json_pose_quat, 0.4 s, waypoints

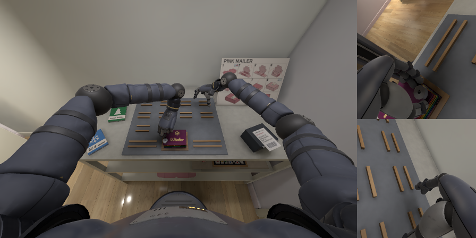R 681 -151 89, 1 2 -100, 71 71 2, 95, tips 16 -9 124, 24 102 126, 7 102 126, -10 40 66, -21 39 59. L 468 66 72, 0 0 -100, 89 -46 0, 30, tips 14 -24 124, 24 -69 126, 7 -69 125, -10 -41 57, -22 -41 51. Base. Head 0 52. Camera 125 -1 615, 61 0 -79, 0 -100 0
{"right": {"position": [0.681, -0.151, 0.089], "rotation": [0.001, 0.383, 0.924, 0.009], "gripper": 0.095, "thumb": [0.016, -0.009, 0.124], "index": [0.024, 0.102, 0.126], "middle": [0.007, 0.102, 0.126], "ring": [-0.010, 0.040, 0.066], "little": [-0.021, 0.039, 0.059]}, "left": {"position": [0.468, 0.066, 0.072], "rotation": [0.001, 0.854, 0.520, -0.001], "gripper": 0.030, "thumb": [0.014, -0.024, 0.124], "index": [0.024, -0.069, 0.126], "middle": [0.007, -0.069, 0.125], "ring": [-0.010, -0.041, 0.057], "little": [-0.022, -0.041, 0.051]}, "base": [0.000, 0.000, 0.000], "head": [-0.001, 0.909]}

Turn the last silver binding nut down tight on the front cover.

{"right": {"position": [0.681, -0.150, 0.089], "middle": [0.006, 0.101, 0.125]}, "left": {"position": [0.468, 0.067, 0.072], "rotation": [0.000, 0.559, 0.829, 0.001], "gripper": 0.032, "thumb": [0.015, -0.023, 0.124], "index": [0.023, -0.070, 0.126], "ring": [-0.010, -0.041, 0.063], "little": [-0.021, -0.038, 0.057]}, "head": [-0.001, 0.907]}
